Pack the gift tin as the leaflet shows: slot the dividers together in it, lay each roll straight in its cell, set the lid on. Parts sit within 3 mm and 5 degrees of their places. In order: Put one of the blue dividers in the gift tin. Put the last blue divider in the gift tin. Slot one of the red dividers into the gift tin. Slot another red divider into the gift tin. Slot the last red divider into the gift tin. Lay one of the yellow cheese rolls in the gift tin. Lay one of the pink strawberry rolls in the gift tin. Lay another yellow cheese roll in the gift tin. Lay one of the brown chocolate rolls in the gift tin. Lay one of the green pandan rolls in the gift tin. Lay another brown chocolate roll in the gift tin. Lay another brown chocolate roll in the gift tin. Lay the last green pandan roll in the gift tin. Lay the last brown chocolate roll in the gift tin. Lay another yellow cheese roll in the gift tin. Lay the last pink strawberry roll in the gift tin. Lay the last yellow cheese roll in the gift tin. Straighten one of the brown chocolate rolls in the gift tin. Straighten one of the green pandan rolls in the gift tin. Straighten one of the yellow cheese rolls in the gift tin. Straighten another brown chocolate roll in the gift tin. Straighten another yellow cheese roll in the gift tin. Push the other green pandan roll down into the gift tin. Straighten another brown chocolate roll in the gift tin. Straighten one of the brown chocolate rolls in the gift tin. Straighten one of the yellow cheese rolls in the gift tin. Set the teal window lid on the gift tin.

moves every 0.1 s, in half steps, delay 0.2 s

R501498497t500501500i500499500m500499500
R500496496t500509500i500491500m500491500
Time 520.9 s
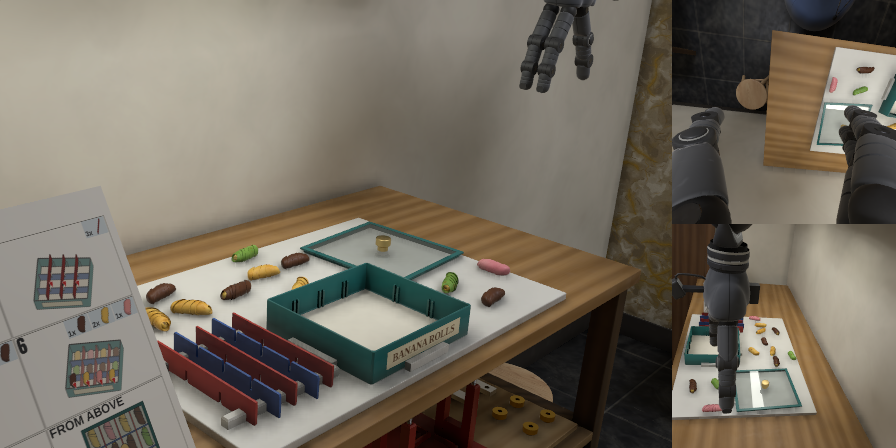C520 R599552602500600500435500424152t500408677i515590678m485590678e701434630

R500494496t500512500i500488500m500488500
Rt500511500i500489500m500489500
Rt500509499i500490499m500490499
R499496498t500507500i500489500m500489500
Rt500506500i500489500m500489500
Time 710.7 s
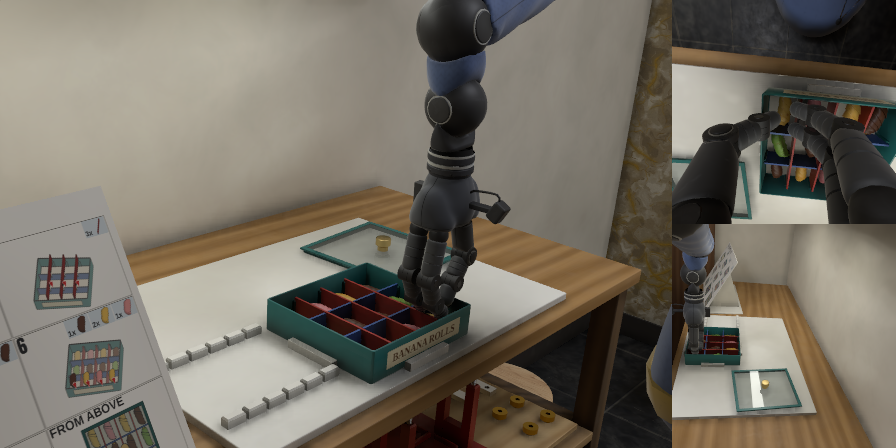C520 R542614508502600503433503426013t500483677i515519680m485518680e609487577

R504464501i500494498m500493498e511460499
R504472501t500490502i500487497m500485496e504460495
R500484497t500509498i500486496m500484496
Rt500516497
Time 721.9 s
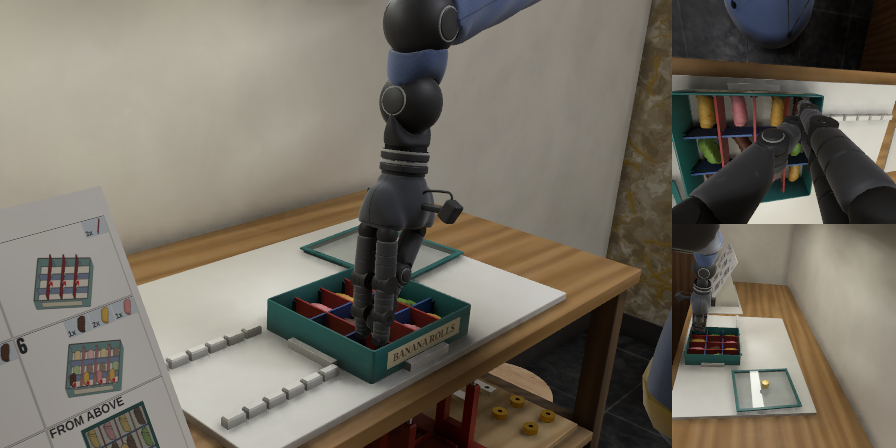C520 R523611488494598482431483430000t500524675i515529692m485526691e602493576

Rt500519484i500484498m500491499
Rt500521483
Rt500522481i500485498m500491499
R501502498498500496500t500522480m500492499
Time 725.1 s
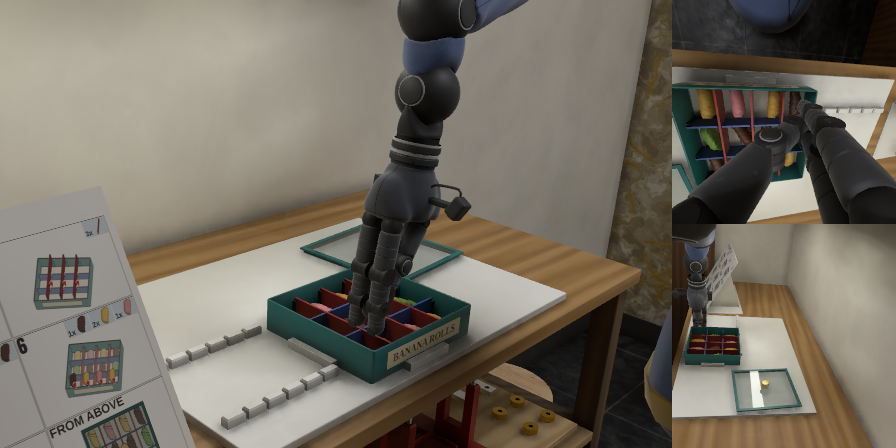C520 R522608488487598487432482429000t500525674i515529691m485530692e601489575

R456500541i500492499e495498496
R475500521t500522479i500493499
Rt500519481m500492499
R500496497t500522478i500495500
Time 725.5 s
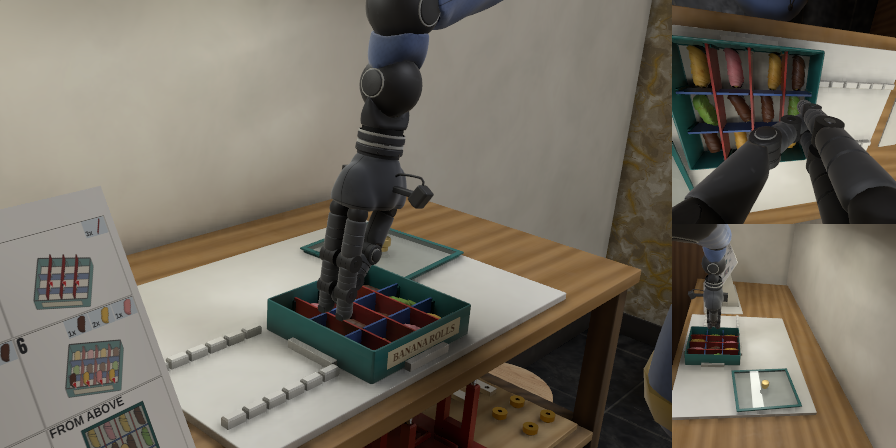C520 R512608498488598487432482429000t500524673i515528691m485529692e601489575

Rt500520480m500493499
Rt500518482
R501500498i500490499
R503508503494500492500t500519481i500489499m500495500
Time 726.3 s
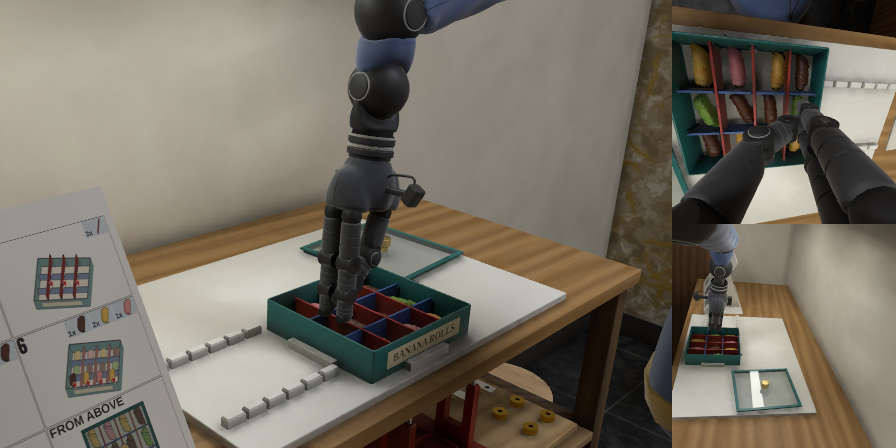C520 R513611499494598481430483430000t500522672i515527692m485527692e601490575

R502520501t500521482
R500512497t500521481
Rt500522483i500489499m500489499
Rt500523483m500487498
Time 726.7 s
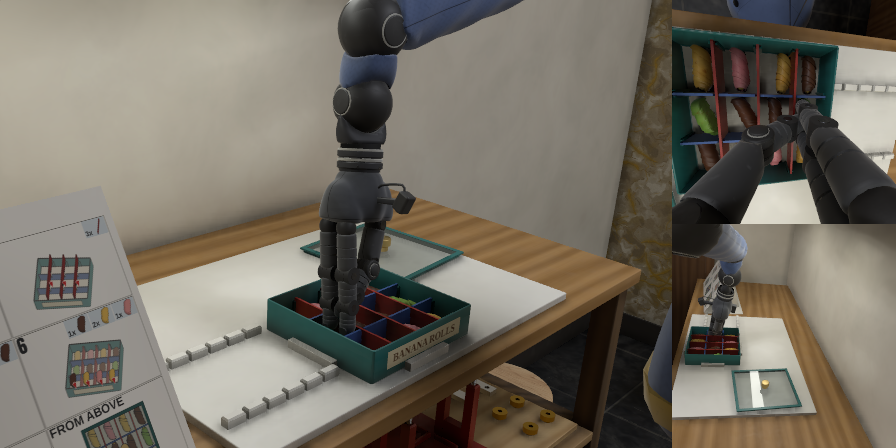C520 R513616500501597475429483431000t500521673i515526692m485526692e600494575

R498498496t500523484i500488498m500485497
R497498495t500523484m500482497
R497498495t500522485
R498498496t500522485i500489499m500477496
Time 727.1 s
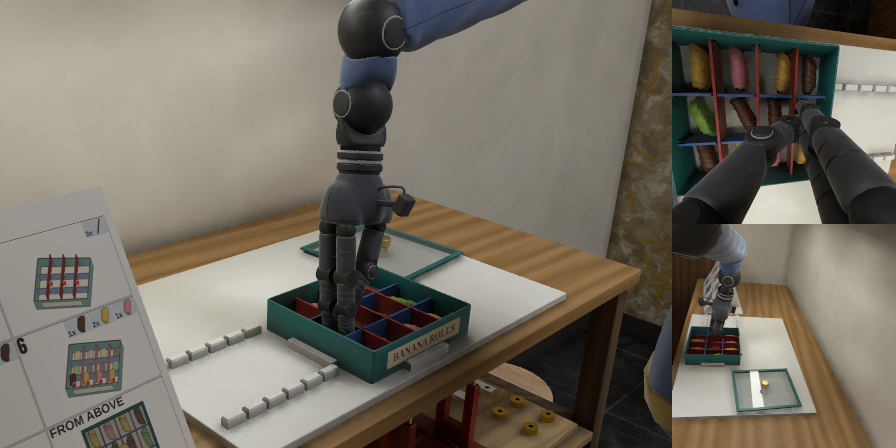C520 R513616500500597476429483431000t500523673i515527692m485526691e600495575

Rt500525481i500490499m500474495
R500492497t500520486m500475495
R500484497t500520485i500486498m500472494
R499478494505500504500t500519486i500485498m500471493
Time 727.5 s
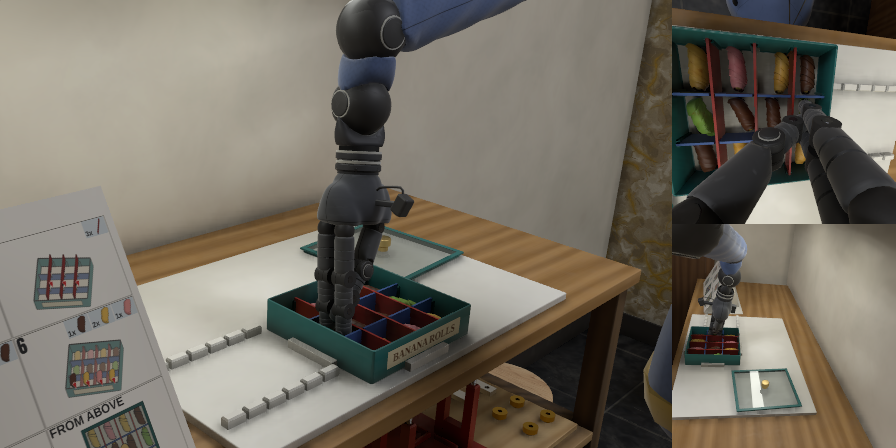C520 R513616500500597476429483431000t500525674i515530692m485528692e599495575

R498474490510500510500t500519488i500485498m500483497e507478501
R497468487516500516500i500488498m500489498
R497466487519500518500t500517487i500489499m500490499
R498474490514500514500t500514489i500489499m500489499
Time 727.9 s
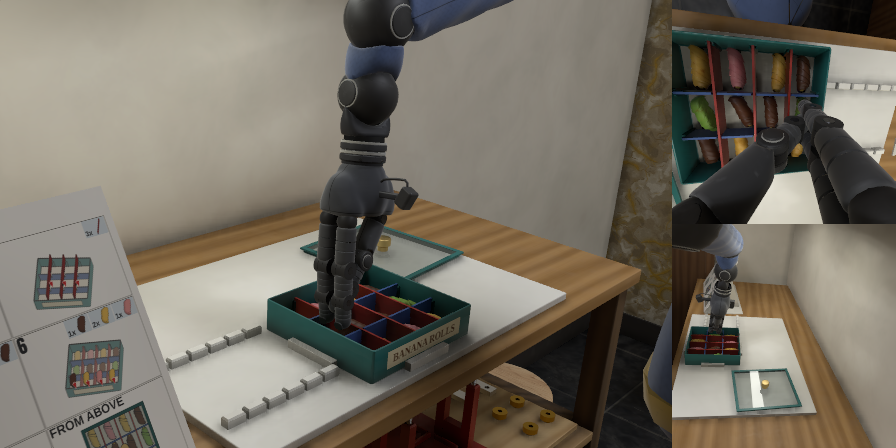C520 R512612499496598480430483430000t500526674i515529692m485528691e600492575

Rt500513489i500489499
Rt500515486i500488499m500489499
Rm500490499
Rt500516485
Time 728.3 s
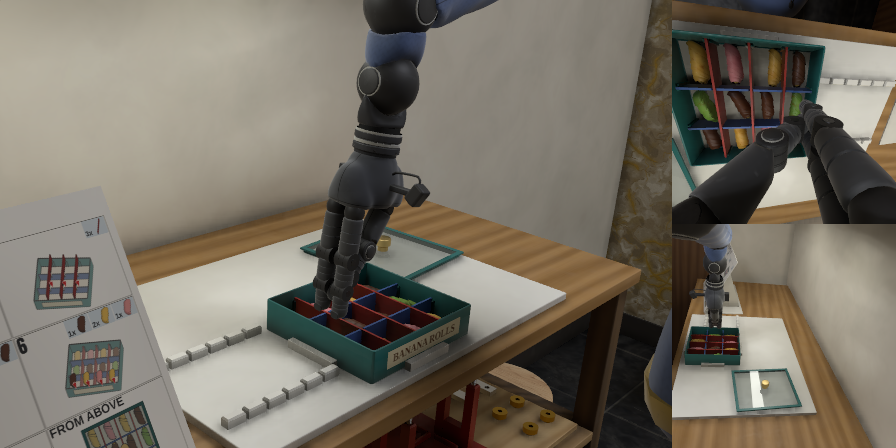C520 R512608498488599488432483429000t500526673i515530692m485530692e600488575

R496508492505500507500t500518484i500488499m500491499
R493520486511500512500t500524478
R493528484514500514500t500523478m500492499
R495526488513500513500t500517483m500493499
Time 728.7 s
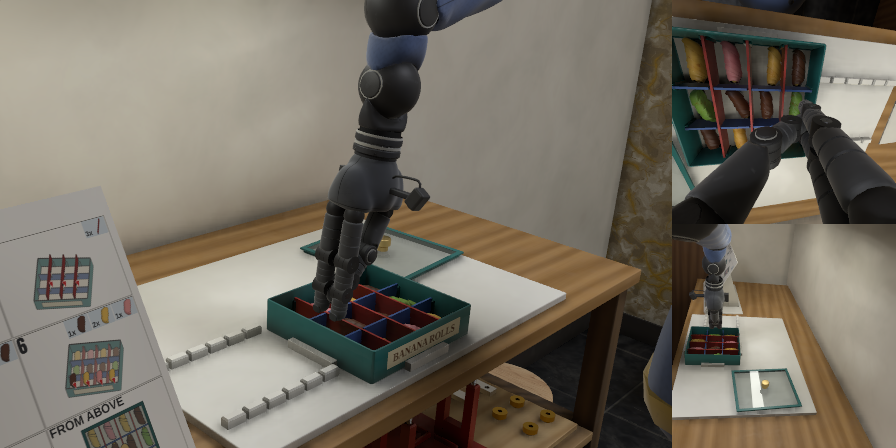C520 R511609498485598490432482429000t500525673i515530692m485529692e600489575

R499520492t500521479i500489499
R501514496505500504500t500521479m500494500
R500508497502500501500t500520480i500489499m500494500
Ri500490499m500494500
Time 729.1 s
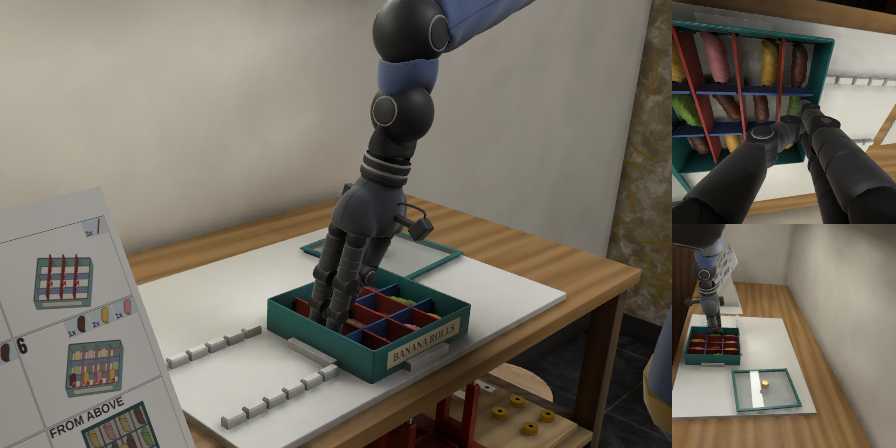C520 R510615496479598496433483428000t500524672i515529692m485528691e597492574

R501498498t500521481i500488499m500491499
R504498501t500523482i500485498m500487498
R506498502i500480496
R506498502t500523483i500480497m500490499
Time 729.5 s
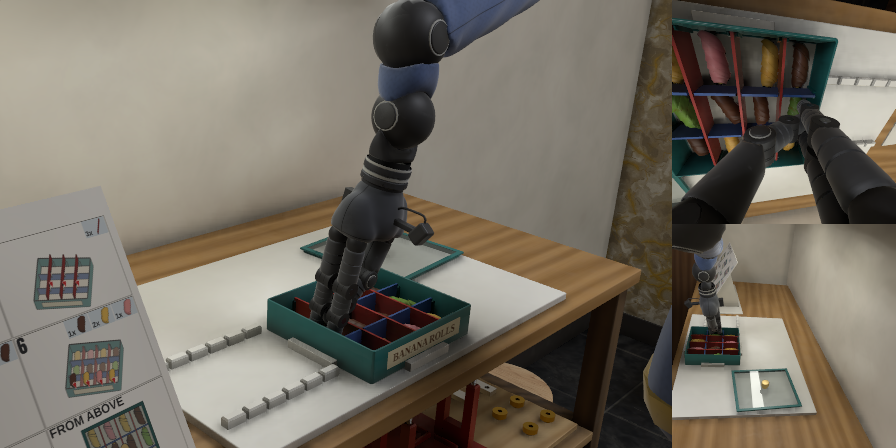C520 R510616496478598497433483428000t500523672i515527692m485527692e597494574

Rt500523483i500479497m500492499
Rt500523484i500478496m500490499
R500494497i500472494m500484498e498492499
R498488496t500522484i500470493m500483498
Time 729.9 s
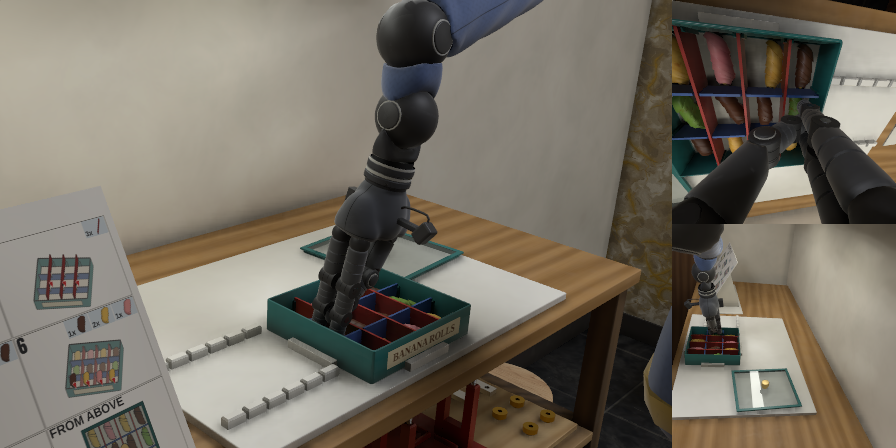C520 R511616497478598497433483428000t500524673i515527692m485530692e598494574

R498480499497500497500t500520486i500472493
R500478503494500492500i500486498m500483498
R502470507489500488500t500520487i500492499m500483497
R502466504486500486500t500519488i500491499
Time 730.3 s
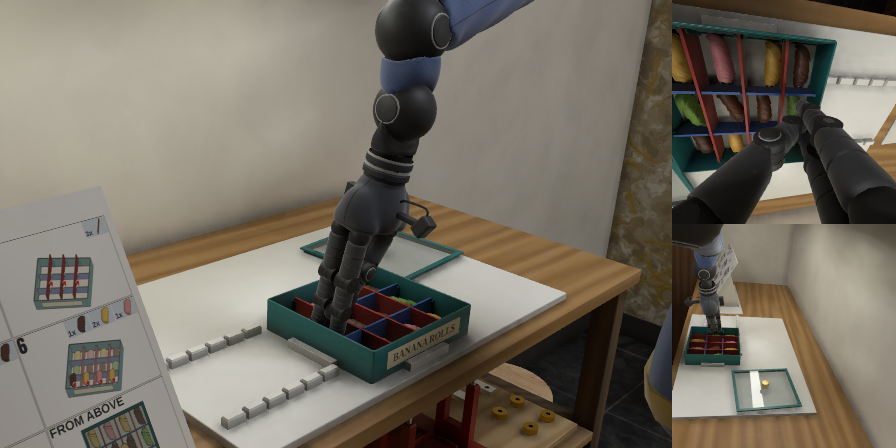C520 R511613497479598495433483428000t500525674i515525691m485529692e598491574

R502474501489500488500m500485498
Rt500515490i500488498m500489499
Rt500513490i500488499m500489499
hold
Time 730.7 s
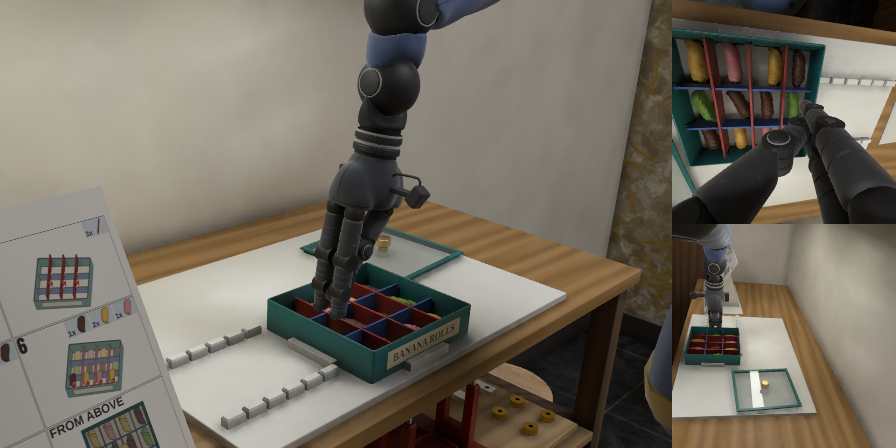C520 R511608498488598488432482429000t500528673i515531692m485531692e600488575

R501498498t500513489m500488499
R506506502506500505500t500514487i500489499
R514518509511500512500t500515486i500488499
R515526507514500514500m500490499
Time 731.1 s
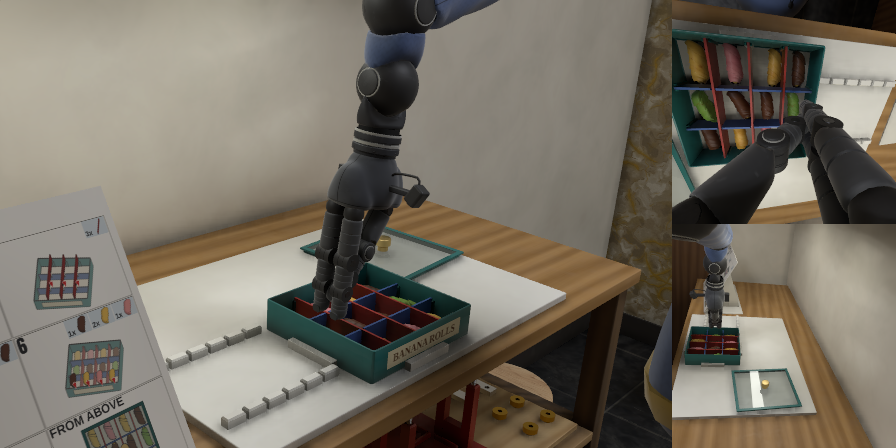C520 R511608498487598488432483429000t500527673i515531692m485531692e600488575

R512526505513500513500t500517484
R506522499t500517484i500488499
R503518500503500503500t500521481e506512502
R501512498502500501500t500519482i500489499
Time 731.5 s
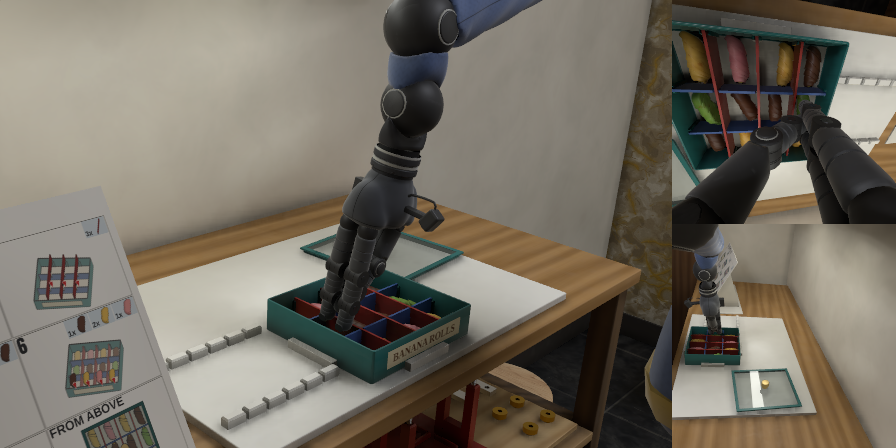C520 R514614500479598496433483428000t500525673i515530692m485529692e603492576

Rt500518482m500493499
Rt500519482i500487498m500492499
R499498494t500519485i500484498
R498498493t500520485i500482497
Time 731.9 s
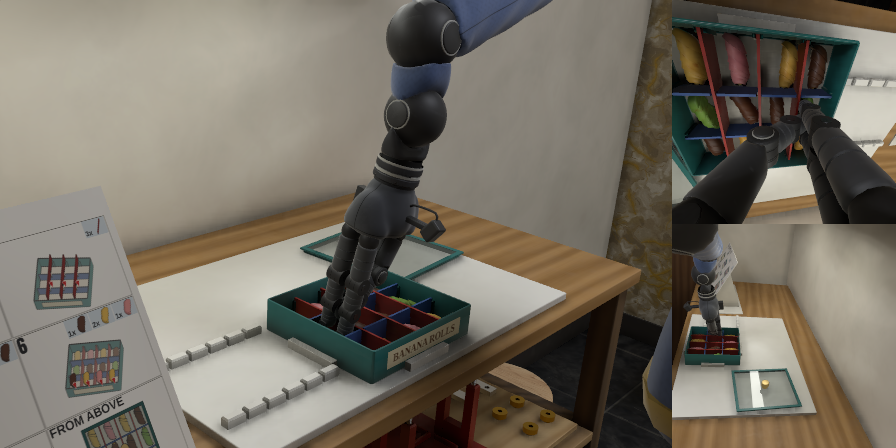C520 R514616500478598497433483427000t500524672i515529692m485528691e603493576

R497498495t500521485i500482497m500492500
R498498496t500520486i500479497
Rt500520486i500474495
R500492497t500523483i500471494m500490499
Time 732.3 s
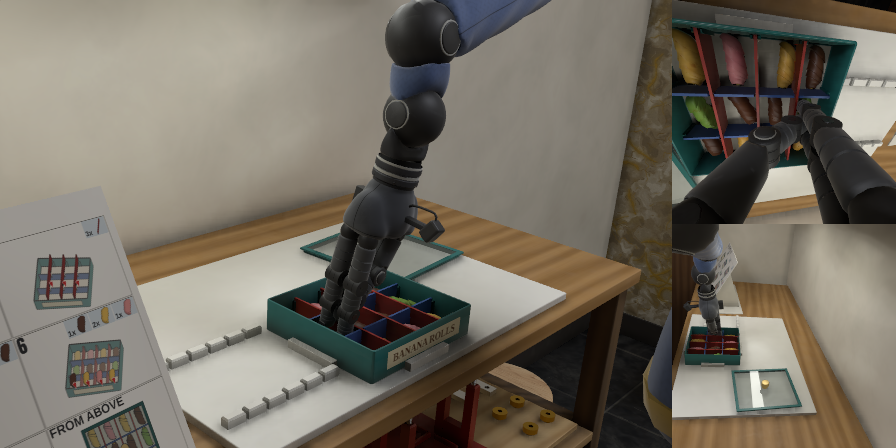C520 R514616500478598497433483427000t500525673i515527692m485529692e602493576

R500486497t500523483i500470493m500489499
R495480496498500496500t500522484i500469492
R492476494494500492500t500521485i500480497
R489470491489500488500t500521485i500484498m500487498
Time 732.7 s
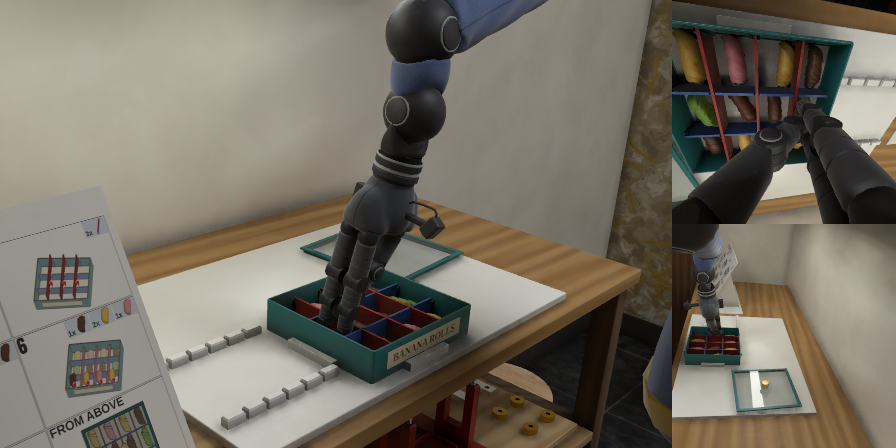C520 R514614499478598497433483427000t500526673i515527691m485531692e602492576

R489466491486500486500t500520486i500484498m500486498
R492474491489500488500i500487498m500487498
R497488495t500517488i500485498m500489499
R500496497i500487498m500487499
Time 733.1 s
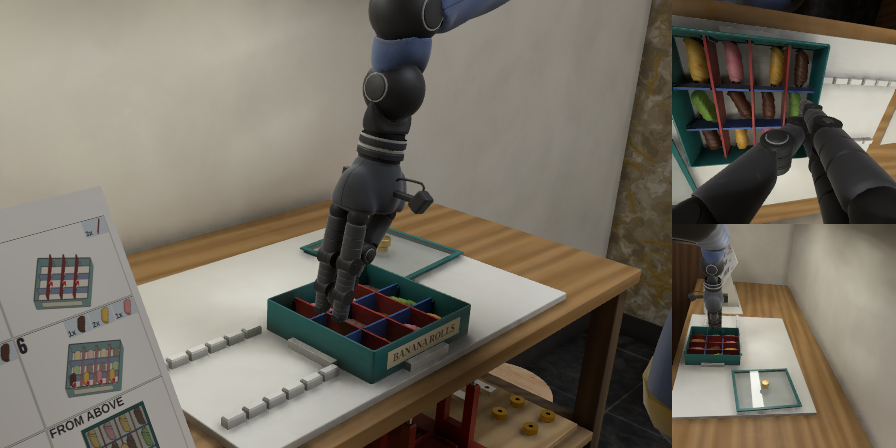C520 R512609498487598489432483429000t500528673i515531692m485531691e601489575

Ri500489499
Rt500515488i500491499m500487499
R506508502506500505500t500515487i500490499m500488499
R512520507511500512500i500491499e519508508
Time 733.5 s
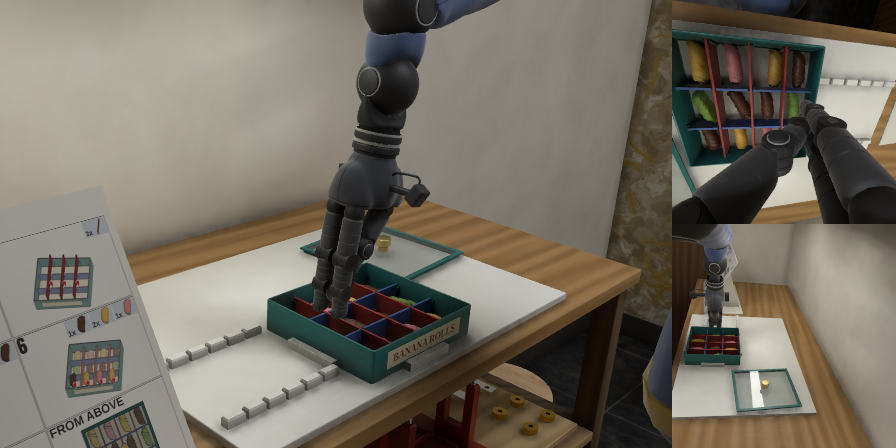C520 R512608498488598488432483429000t500529672i515531692m485533692e600489575

R516526508514500514500t500517484
R513526506513500513500t500518483m500489499
R507522501t500518483i500491500
R501516498503500503500t500519481m500490499
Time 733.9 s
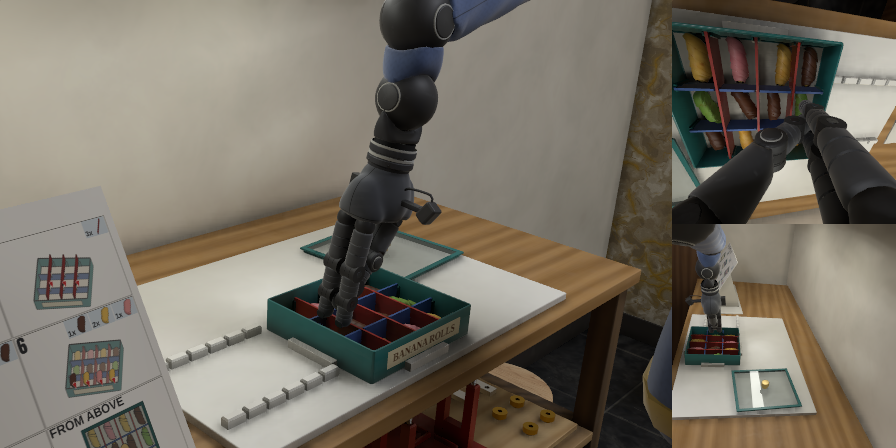C520 R514612500481598495433483428000t500527672i515530691m485532692e602490575

R500508497t500517483i500493500
Rt500516483i500496500
R500498497t500521481i500492499
R497498495t500521483i500488499m500491499
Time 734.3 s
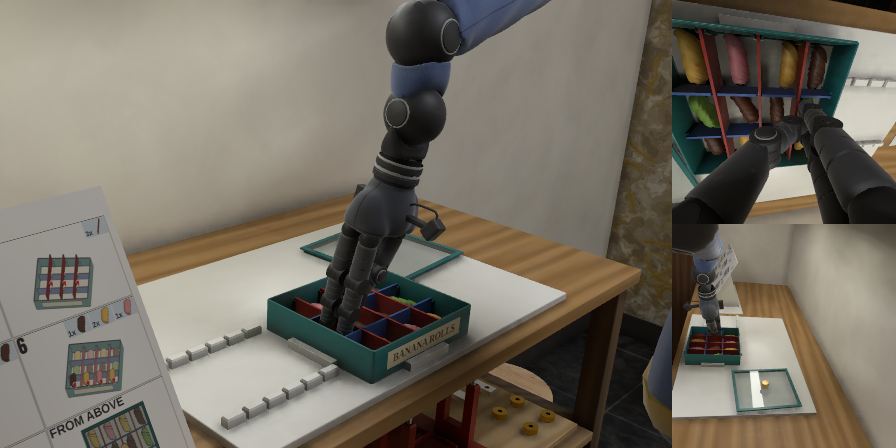C520 R514616500478598497433483427000t500525672i515530692m485530692e603493576

Rt500522483i500486498
R496498492t500522484i500486498m500491499
Rt500521485i500482497m500490499
Rt500521484i500482498
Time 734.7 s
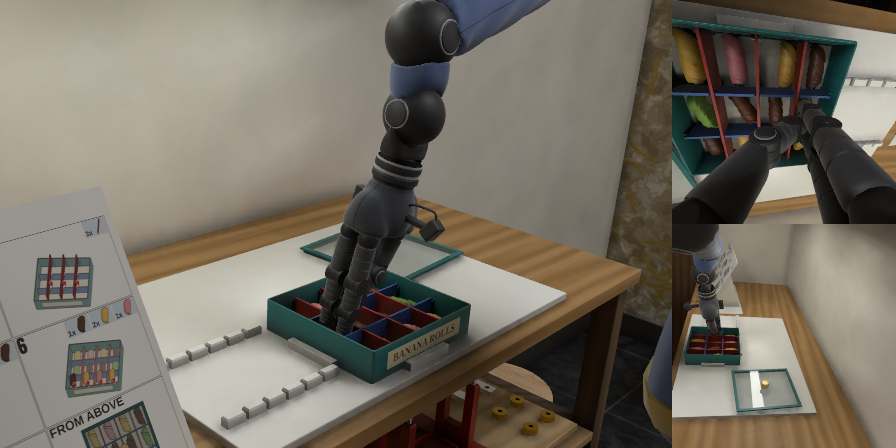C520 R514616500478598497433483427000t500526672i515529692m485530692e602493576

R501494498t500518486i500477496
R501488498t500518487i500473495
R497480497497500497500t500519486i500468493
R491476495494500492500t500519487i500483497m500488499
